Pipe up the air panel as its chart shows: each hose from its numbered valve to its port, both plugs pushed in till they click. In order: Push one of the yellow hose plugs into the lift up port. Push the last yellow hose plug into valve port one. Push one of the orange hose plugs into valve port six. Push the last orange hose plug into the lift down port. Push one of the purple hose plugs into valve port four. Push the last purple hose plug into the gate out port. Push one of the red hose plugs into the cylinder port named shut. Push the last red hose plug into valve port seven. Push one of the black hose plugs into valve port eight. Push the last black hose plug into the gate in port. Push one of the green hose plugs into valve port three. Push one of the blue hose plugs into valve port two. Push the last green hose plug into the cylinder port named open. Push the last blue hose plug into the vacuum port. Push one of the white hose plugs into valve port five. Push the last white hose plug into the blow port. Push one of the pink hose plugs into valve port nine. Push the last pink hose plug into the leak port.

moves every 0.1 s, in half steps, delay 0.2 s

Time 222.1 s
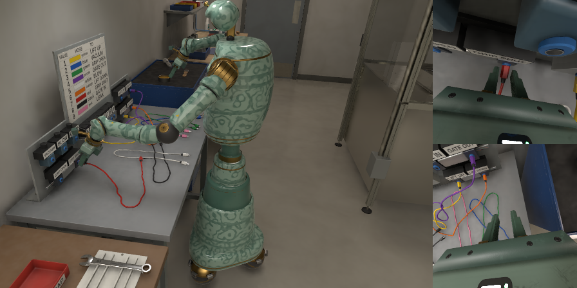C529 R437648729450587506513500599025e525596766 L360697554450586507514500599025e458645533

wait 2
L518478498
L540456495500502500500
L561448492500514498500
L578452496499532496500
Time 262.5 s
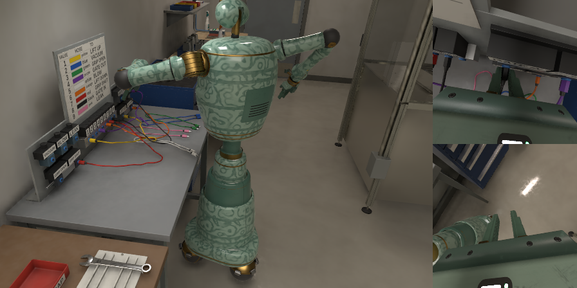C529 R608674730469586540579500562025e643570666 L377670683452588506513500599015e400618608

L496500499
L501500498
L504500498
L506500499
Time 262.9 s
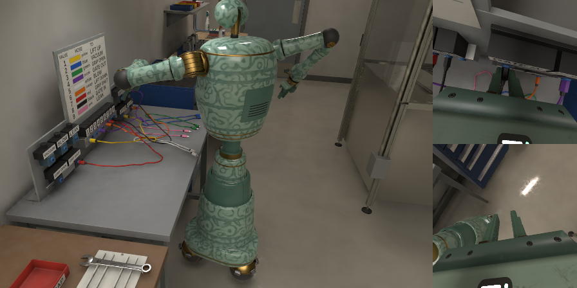C529 R607674730469586540579500562025e643570666 L377670683451587506512500599015e400618607

hold
hold
L504498498500500500510
hold
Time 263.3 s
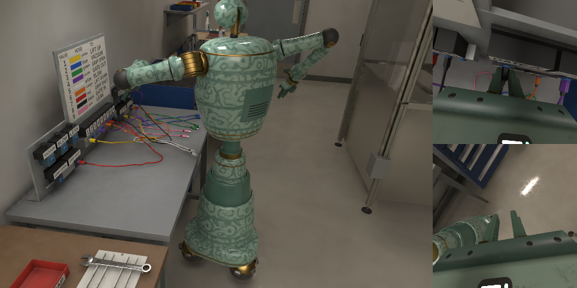C529 R607673730469586540579500562025e643570666 L377670683450587506512500599015e400618607

hold
L503500500
hold
hold
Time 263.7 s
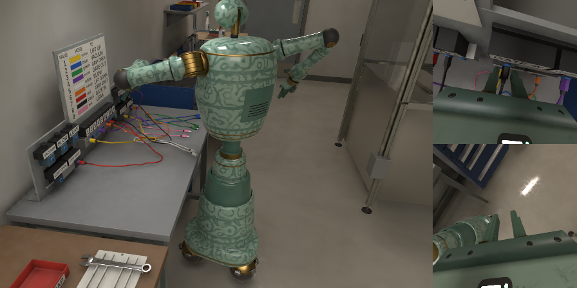C529 R607674730469586540579500562025e643570666 L378670683450586506512500599025e400618607

hold
hold
L518476496
L536456495500502497500
L549452495499514494500
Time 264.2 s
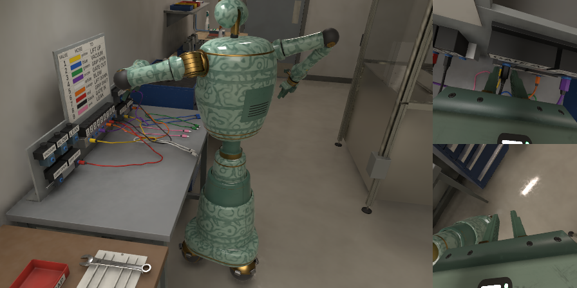C529 R607674730469586540579500562025e643570666 L378670683450587506512500599025e400618607

L556462496497530490500
L568472497495550484500
L580480501493566479500
L586494501489576479500
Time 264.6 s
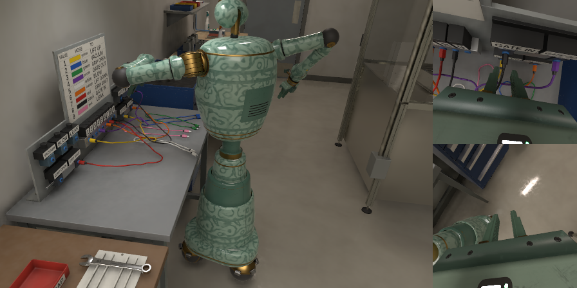C529 R607674730469586540579500562025e643570666 L387661682454588511523500597025e399614605

L584506502485580481500
L580516504484582485500
L578520504484582488500
L574520502483582489500
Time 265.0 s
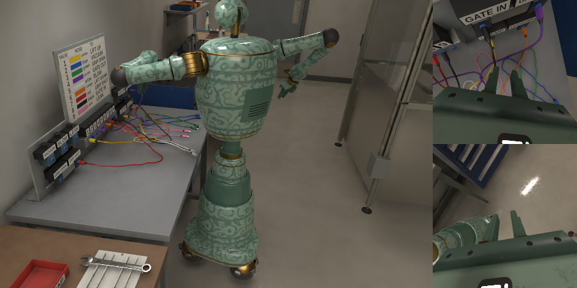C529 R607674730469586540579500562025e643570666 L405659682476595522570501572025e399613600

L570520501485584493500
L564522502488584496500
L563524503490584497500
L563524503493584499500
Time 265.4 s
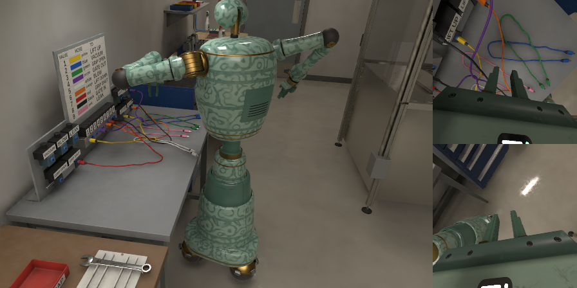C529 R607674730469586540579500562025e643570666 L421664683496598519598500518025e399616604

L562524502497584500500
L560524504501584498500
L562524505504584498500
L563524503506582495500
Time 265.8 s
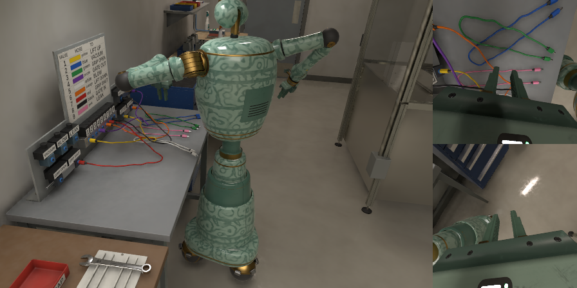C529 R607674730469586540579500562025e643570666 L432668683506599513593500463025e401621610

L563524503506582492500e520542523
L566524503504584488500e525544527
L567526501504584485500
L570528501503582482500
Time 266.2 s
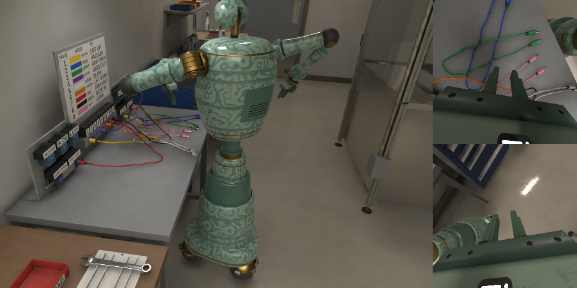C529 R607674730469586540579500562025e643570666 L448674684517598509547500412025e405629616

L571532499500580480500
L570534498498580480500
L570538498495576481500
L562540498495564484500e548538552
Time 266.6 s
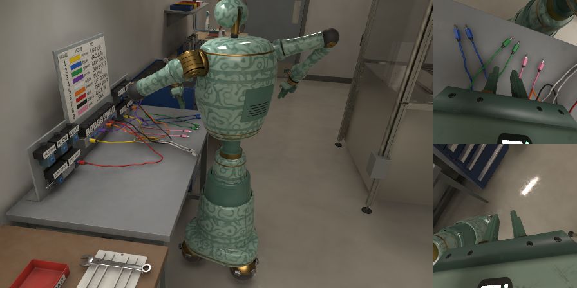C529 R607674730469586540579500562025e644570666 L461680685530595498494500400025e411637624

L551542496494548488500
L534548499498526493500
L523548500500508497500
L511532499500500500500
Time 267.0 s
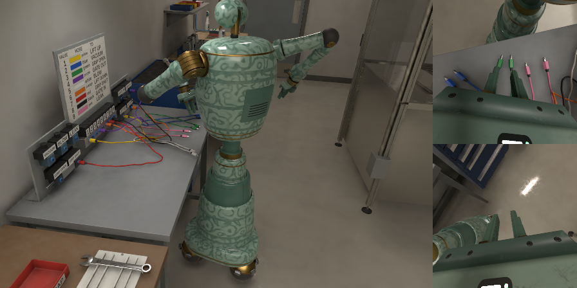C529 R607674730469586539579500562025e643570666 L476689684536590475442500419025e420645635

hold
hold
hold
L506518499
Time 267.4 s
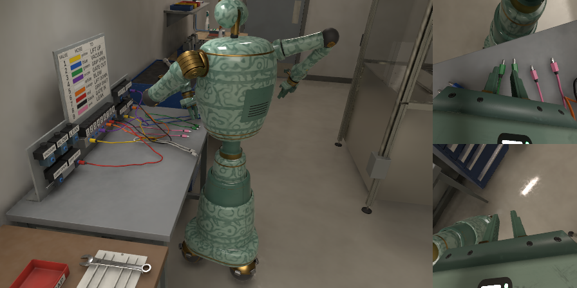C529 R607674730469586540579500562025e643570666 L479696684536589473439500421025e425649636

L510536500498498499500
L510542500497498498500
L508540499
L506534499
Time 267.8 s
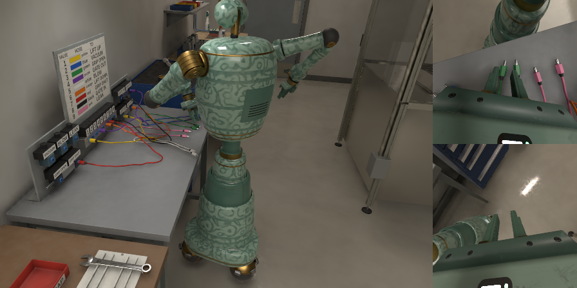C529 R607674730469586540579500562025e643570666 L480701684536589472440500420025e426651635

L500524500
L498512499501498498500
hold
L500500500500500500500
